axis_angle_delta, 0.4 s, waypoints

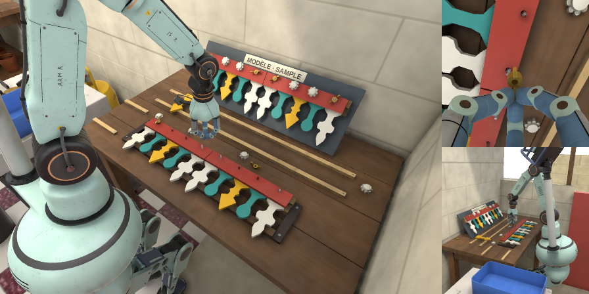R 321 -117 94, -1 0 -100, 97 -26 -1, 0, tips 0 -9 147, 7 4 147, -6 3 146. Base. Camera -144 -540 676, 55 43 -71, 60 -80 -2

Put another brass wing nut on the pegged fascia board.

position: 0.5 0.2 -0.6; rotation: 0.02 0.11 -0.99 0.5; thumb: 0.0 1.0 -0.5; index: -0.9 -1.1 -0.7; middle: 0.6 -0.4 -0.4
base: 0.0 0.0 0.0
